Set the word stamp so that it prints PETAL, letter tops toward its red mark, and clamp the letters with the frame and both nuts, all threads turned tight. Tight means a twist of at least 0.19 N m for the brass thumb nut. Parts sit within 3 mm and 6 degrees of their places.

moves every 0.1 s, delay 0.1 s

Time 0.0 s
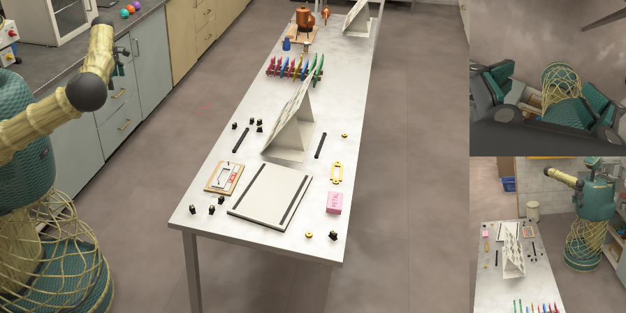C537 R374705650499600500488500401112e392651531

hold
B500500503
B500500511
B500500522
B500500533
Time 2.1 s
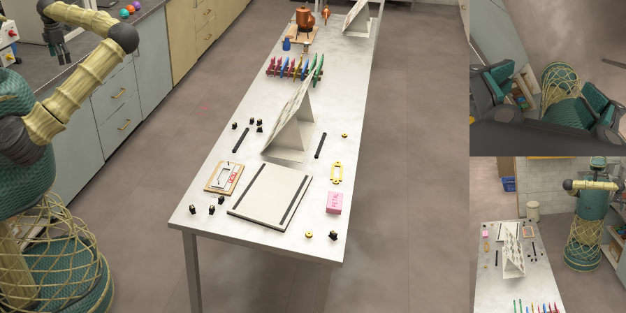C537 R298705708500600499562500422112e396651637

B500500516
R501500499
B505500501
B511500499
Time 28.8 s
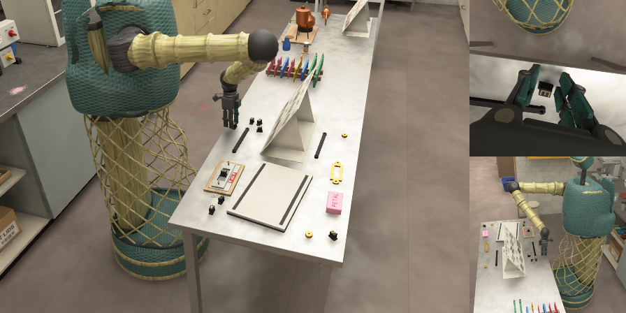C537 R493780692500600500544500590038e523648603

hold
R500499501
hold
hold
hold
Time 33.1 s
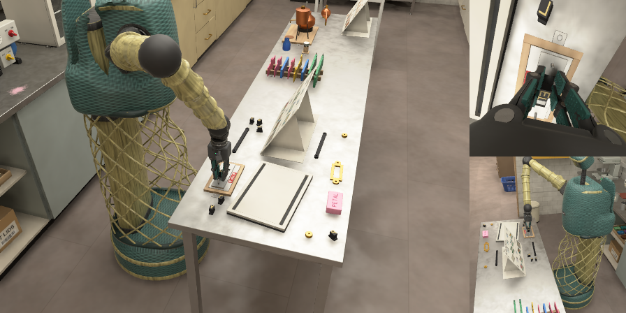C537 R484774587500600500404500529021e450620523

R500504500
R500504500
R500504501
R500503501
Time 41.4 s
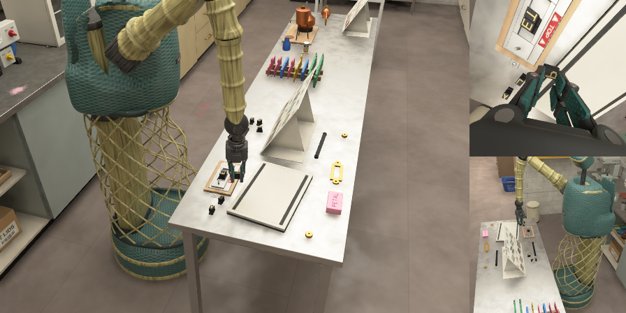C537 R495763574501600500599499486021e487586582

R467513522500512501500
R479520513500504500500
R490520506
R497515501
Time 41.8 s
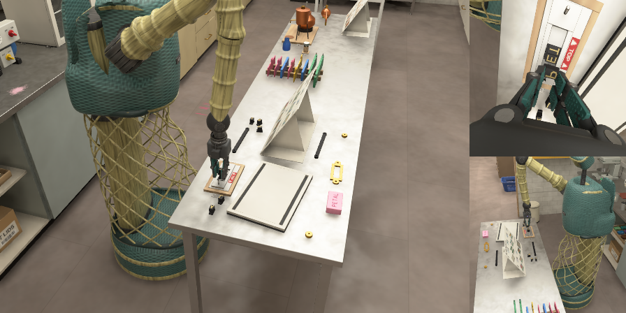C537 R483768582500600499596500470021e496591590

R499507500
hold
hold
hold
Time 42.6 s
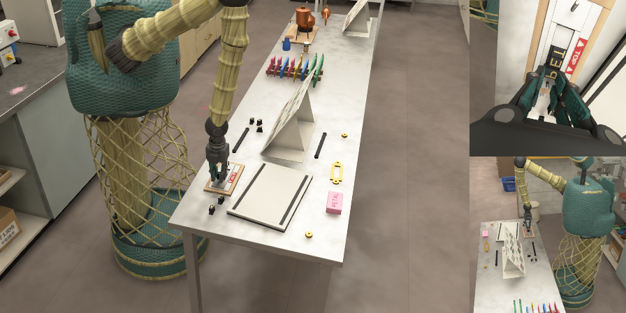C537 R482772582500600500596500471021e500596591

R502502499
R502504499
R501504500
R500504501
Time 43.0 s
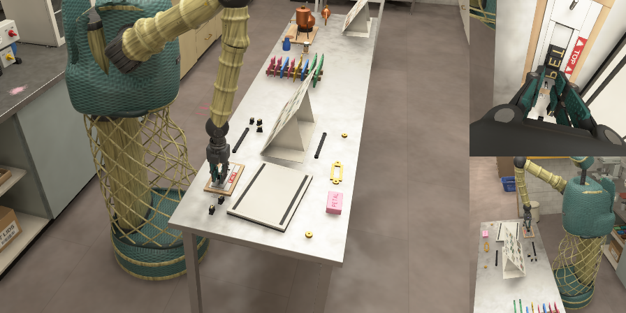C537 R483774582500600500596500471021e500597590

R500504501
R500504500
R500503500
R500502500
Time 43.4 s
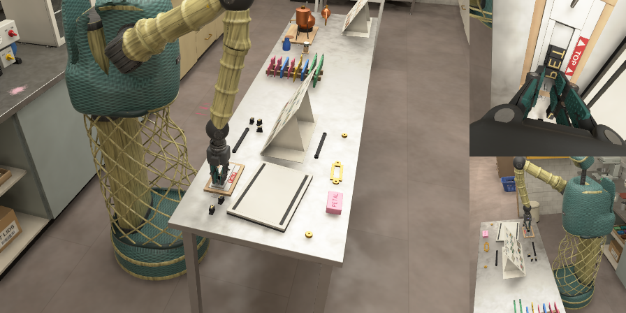C537 R483776582500600500596500471021e502599591

hold
hold
R500500500
hold
hold
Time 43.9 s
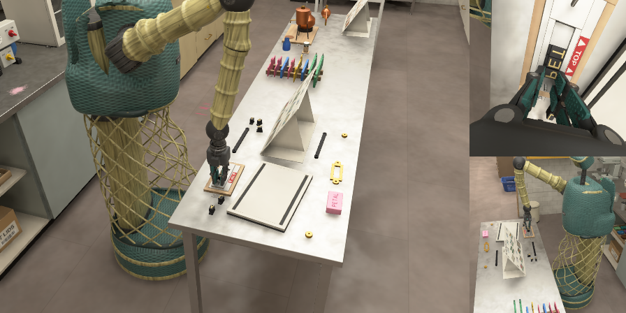C537 R483776582500600500596500471021e502599590

hold
R500500500500500500517
hold
hold
hold
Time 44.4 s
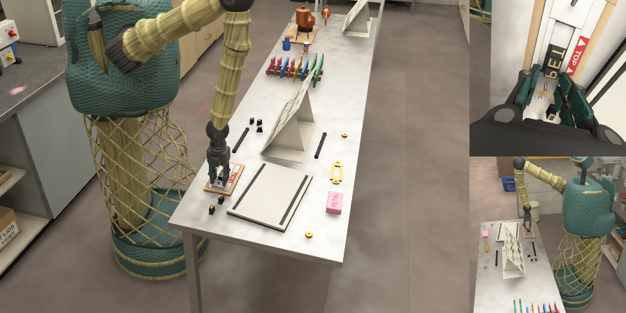C537 R483776582500600500596500471038e502600590

R500497501
R500493501
R500487499500498500500e492486502
R499478494500494500500e484477499
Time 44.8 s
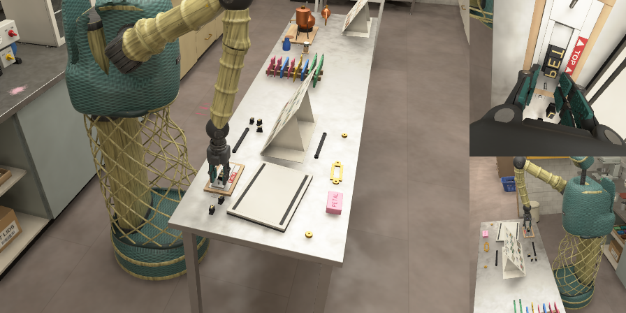C537 R483773582500600500596500472038e500596591

R499476487500485500500e477474491
R499482478500471500500e478481484
R499490471500460500500e481489479
R499495467500456501500
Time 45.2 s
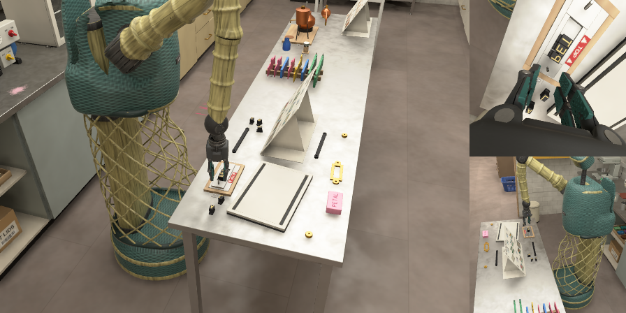C537 R483765575501600500600499503038e493589587

R499498467499456501500
R499499467499456500500
R499499471499460500500e476500466
R500500479500470500500e488501482
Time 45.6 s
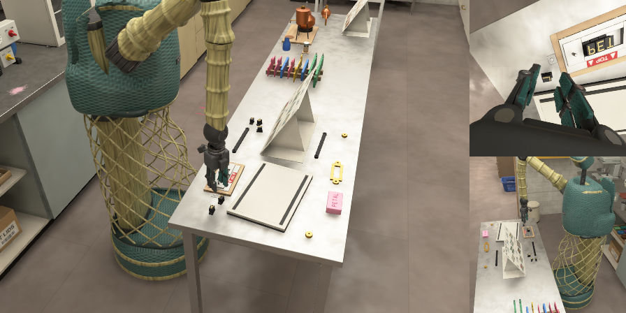C537 R482764559500600500571500570038e480587569

R500501484500479500500e505503504
R501501487499481500500e509504508
R500501489500482500500e504503501
R498502486500483500500e501505496
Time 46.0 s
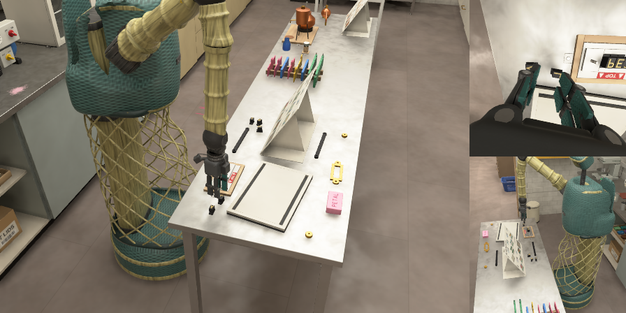C537 R482765554500600500550500586038e482588570

R498507479500483500500
R500511479500485500500
R501512486
R499509495499498500500
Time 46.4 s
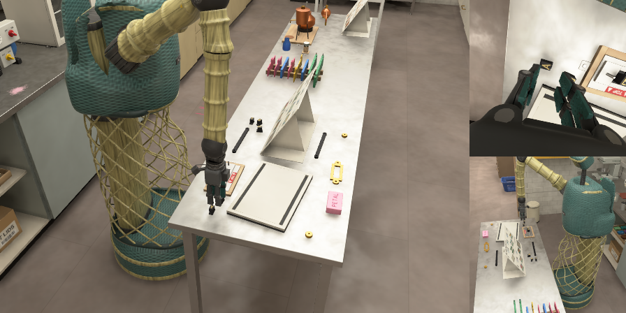C537 R482770545500600501529499596038e483593566

R499504499
hold
R501499500
hold
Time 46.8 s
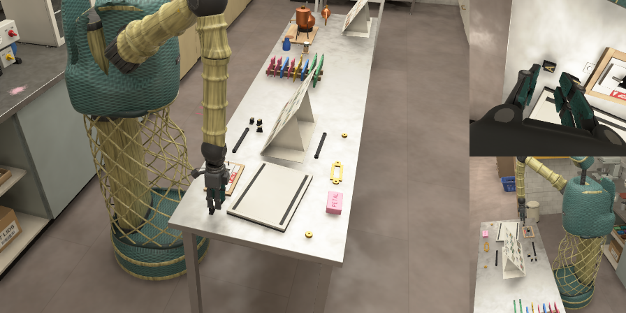C537 R481771544500600500528500596038e481594563

hold
hold
hold
hold
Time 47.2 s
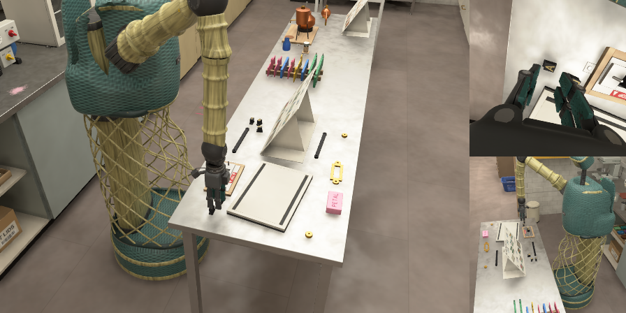C537 R481771544500600500528500596038e481594563

R500503500
R499508499500501500500
R498515499
R499519499
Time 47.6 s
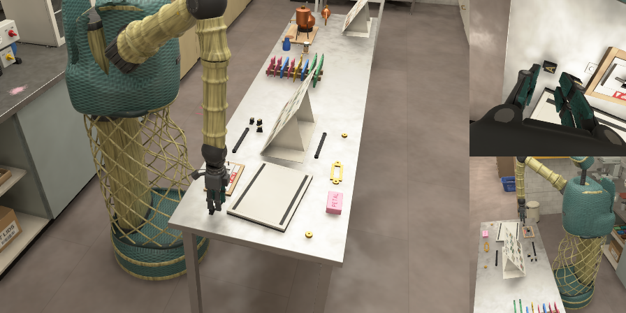C537 R481774544500600500529500596038e479597558

R499517499500501500500
R500511500500501500474
hold
hold
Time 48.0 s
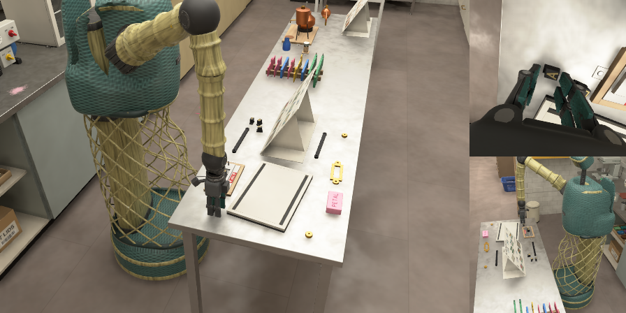C537 R481780544499600500530500595026e476602550

R500498501
hold
hold
hold
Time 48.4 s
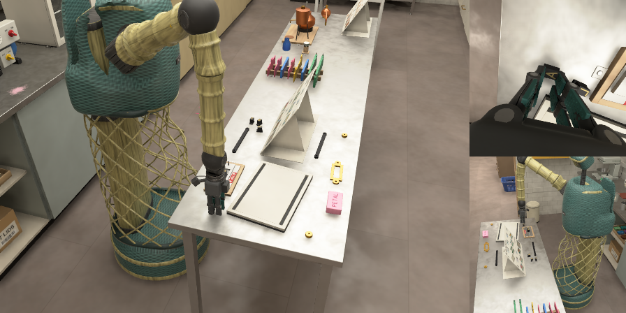C537 R481779544500600500530500595021e475602550

hold
hold
R500494501
R500486501
R500475504500498500500
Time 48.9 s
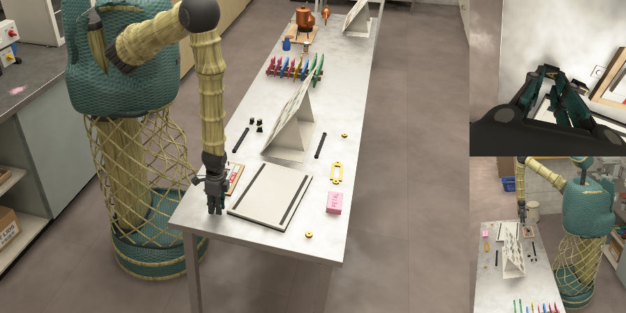C537 R481778544500600500530500595021e476601551

R501467510500494500500
R503470524500482500500
R505478538500468500500
R507488546500460500500
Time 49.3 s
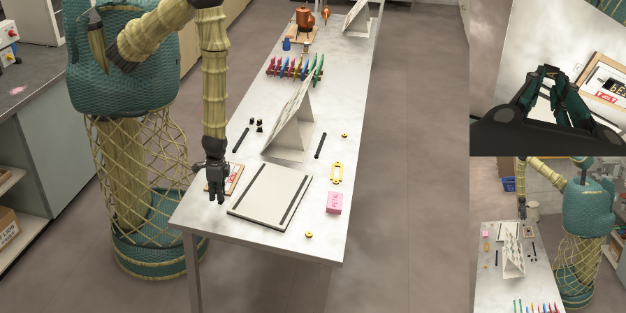C537 R482765551500600500510500599021e479590565

R508495549500458501500
R508498551500458501500
R509499553500458500500
R508499552501458499500
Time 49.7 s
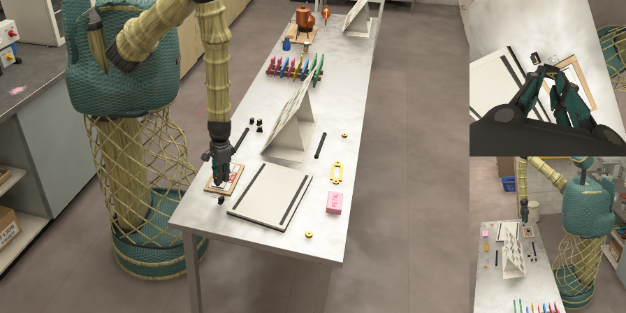C537 R486763573499600499449500586021e478585569

R507500551501459500500
R508502551500461500500
R509505551500465500500
R506513539501480500500
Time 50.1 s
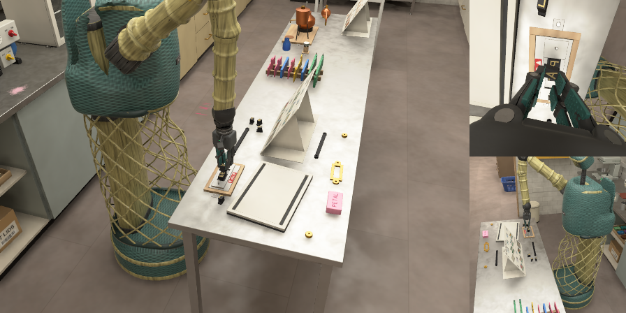C537 R489764595500600499409500541021e487586580

R503521525501493500500
R501521511
R500516502
R500507500
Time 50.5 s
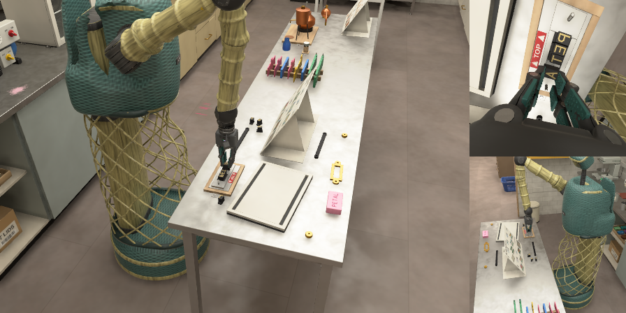C537 R490772604499600500404500529021e495595584

hold
hold
hold
R500500500
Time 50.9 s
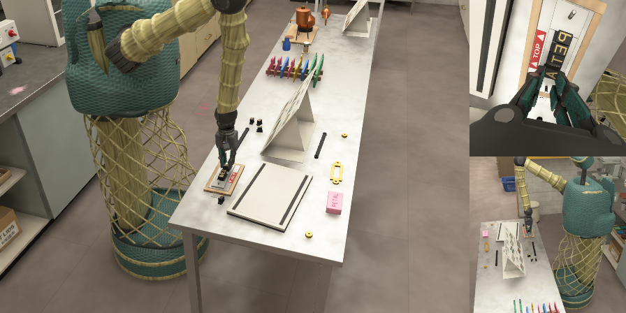C537 R490773604500600500405500530021e496597582

hold
hold
R499500500
R497501498
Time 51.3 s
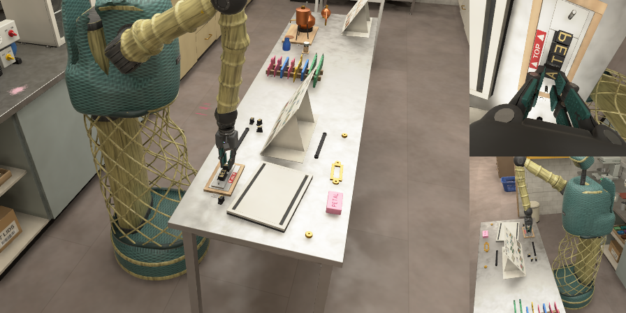C537 R490773604500600500405500530021e496597581

R496502497
R497503499
R499504500
R500505500
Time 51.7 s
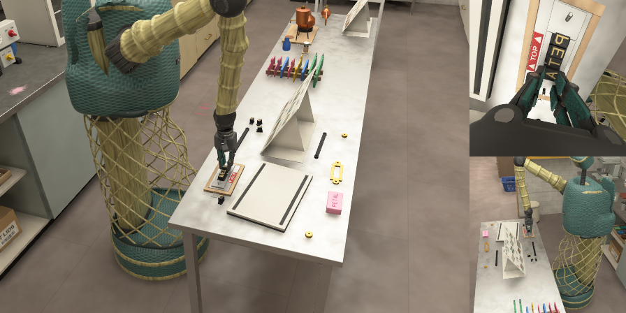C537 R489774604500600500405500530021e496598579

R500505500
R500504500
R500502500
R500501500
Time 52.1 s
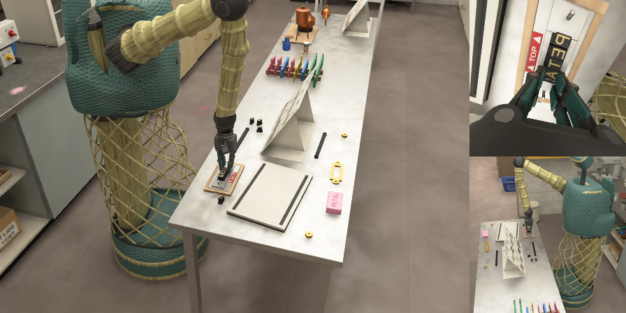C537 R489776603500600500405500530021e496601578

hold
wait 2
R500500500500500500517
hold
hold
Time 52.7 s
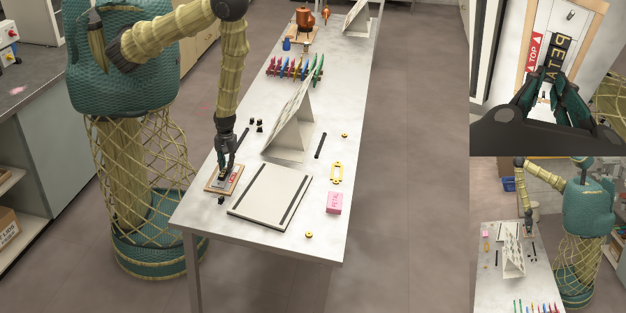C537 R489776603500600500405500530022e496601578

hold
R500499501
R500494501
R500488499
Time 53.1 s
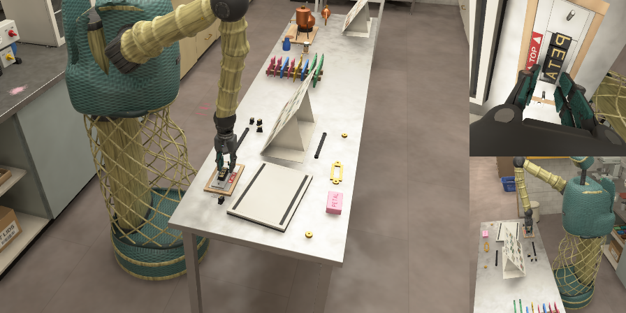C537 R489776603500600500405500530038e496601578

R500480494500496500500
R499475488500491500500
R500479478500478500500
R500488467500466500500
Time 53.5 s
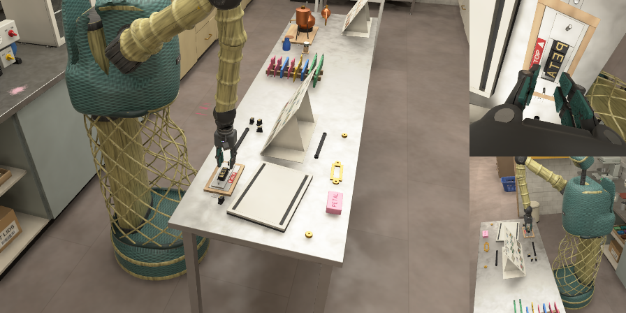C537 R489768601500600500403500523038e492592582

R501494460499460500500
R500497459499459500500
R500499459499458500500
R500500459499458500500
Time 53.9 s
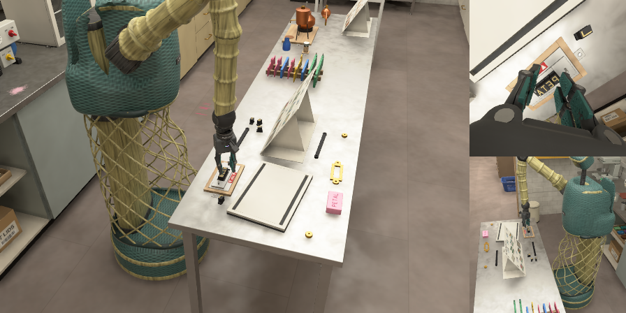C537 R489764584500600501406501467038e487586580

R501502460499459500500
R500504461499462500500
R500508465499472500500
R500511471499482500500
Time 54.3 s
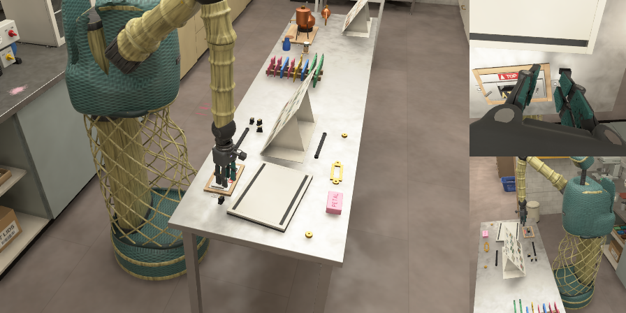C537 R489765567500600501443501418038e481588570

R500511481499491500500
R500510492
R501506498
R501501500499501500500
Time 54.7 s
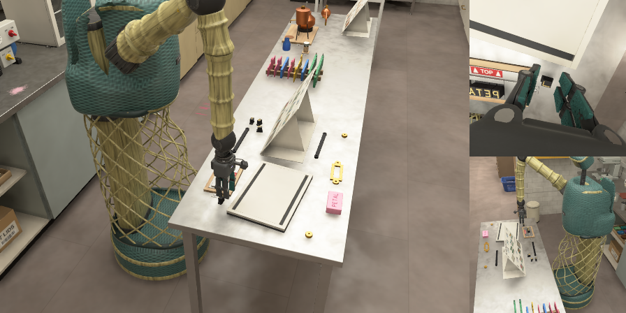C537 R489771558500600501458501409038e481593563

R500499501
hold
hold
hold
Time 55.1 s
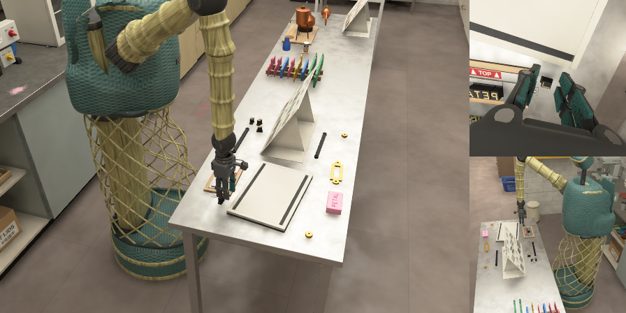C537 R489771558500600500457500410038e481593564

hold
R499503500
R498508499
R498515499
R499519499
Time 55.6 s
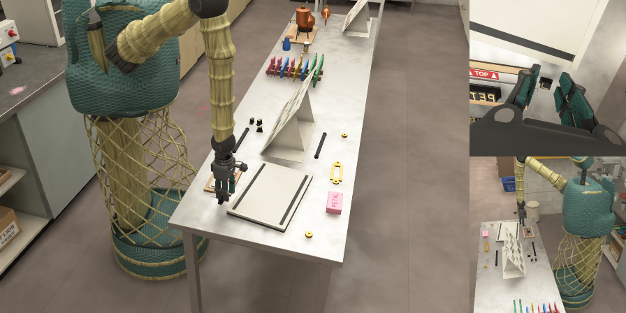C537 R489774557500600500457500410038e483597562

R499516500
R500510500500501500474
hold
hold
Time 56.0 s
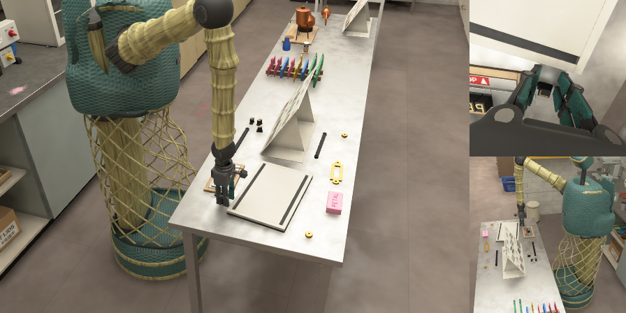C537 R489780557500600500456500410021e485602561

hold
R500499501
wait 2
R500493500
R500486501500499500500
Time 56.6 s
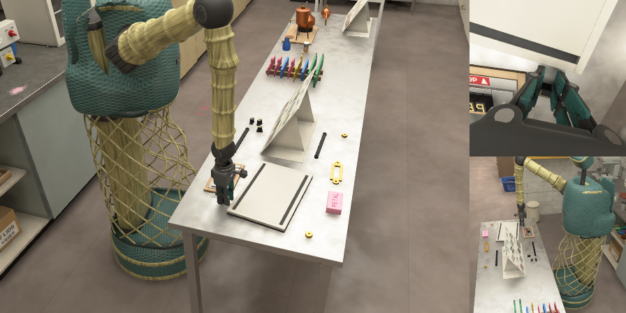C537 R489779557500600500456500410021e485601561

R500476503500498500500
R500468508500494500500
R500471520500479500500
R501479532499464500500
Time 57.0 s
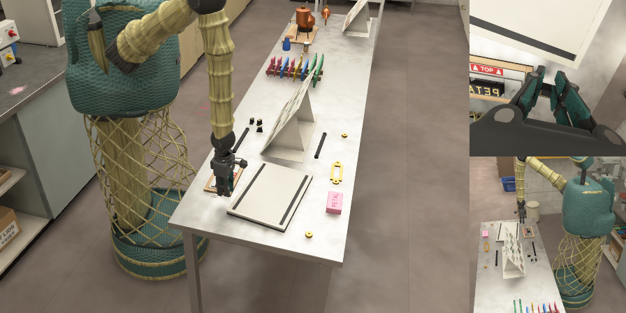C537 R489768560500600501465501406021e480592564

R502488539499457500500
R502494542500456501500
R501498543500456501500
R501499542500455500500
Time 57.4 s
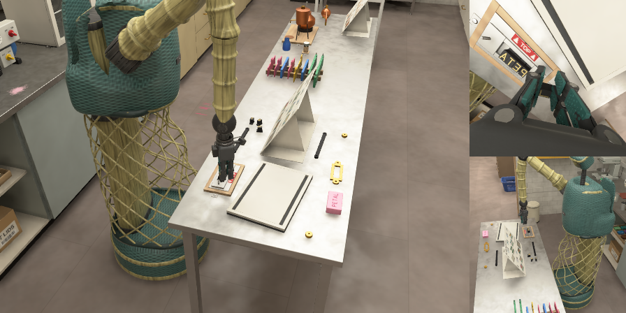C537 R489763579500600499537500407021e488585584

R501500543500455500500
R501500544500455500500
R502502544501457500500
R501505543501462500500
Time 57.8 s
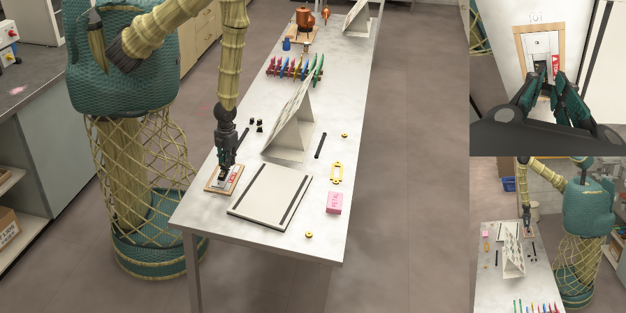C537 R490763595500600499583500445021e496586602

R500513534500478500500
R501520524500493500500
R501520513501499500500
R500515504
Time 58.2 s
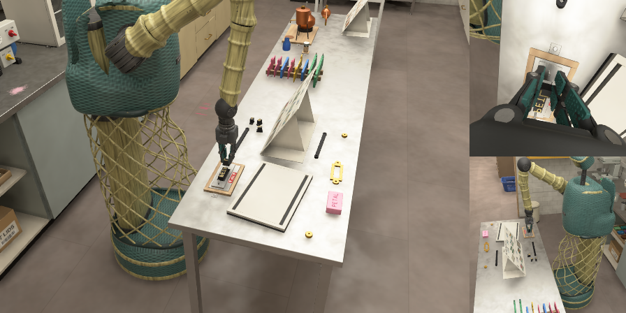C537 R490771609500600500595500470021e507595626

R499507499
R499502500
hold
hold
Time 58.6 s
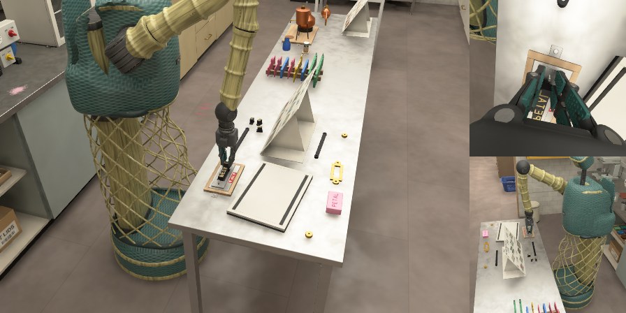C537 R490773609500600500595500470021e509598626

hold
hold
R500499500
hold
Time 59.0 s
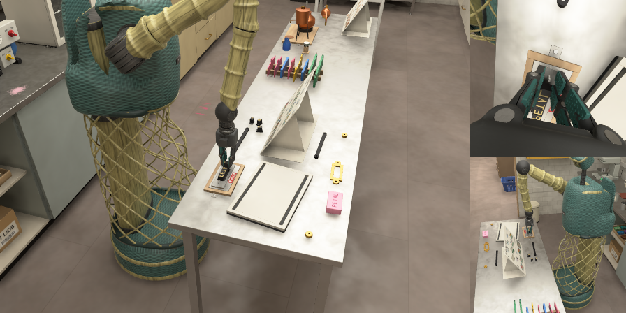C537 R490773609500600500595500470021e509597626

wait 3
R500500500
R499501498
R499501495
R499501494
